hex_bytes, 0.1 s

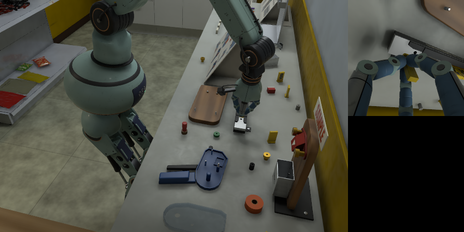R 236 621 821, 0 98 20, 32 -19 93, 3, tips 0 -8 145, 7 4 146, -11 6 146. Base. Camera 704, 0 62 79, 100 0 0

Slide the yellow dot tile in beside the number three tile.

7F47EE85B800800800FFF800800800800800800800800800800800800
